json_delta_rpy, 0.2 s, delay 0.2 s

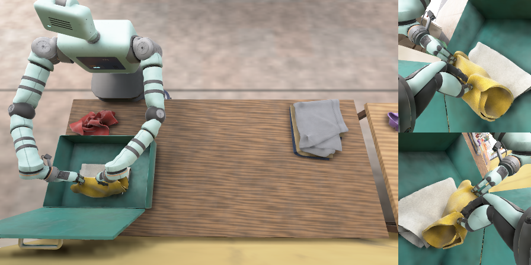R 671 -80 132, 23 0 -97, 1 100 1, 3, tips 14 34 102, 17 50 105, 5 49 105. L 671 60 132, 24 0 -97, 1 100 1, 1, tips 17 -36 103, 18 -51 106, 1 -47 105. Base. Camera 778 485 1135, -33 -1 -94, -1 100 -1

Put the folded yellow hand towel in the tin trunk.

{"right": {"position": {"x": -6.2, "y": -0.2, "z": -11.8}, "rotation": {"roll": 0.0, "pitch": 1.3, "yaw": 0.0}, "grip": 0.00}, "left": {"position": {"x": -6.4, "y": 0.5, "z": -11.6}, "rotation": {"roll": 0.0, "pitch": 1.3, "yaw": 0.0}, "grip": 0.00}}
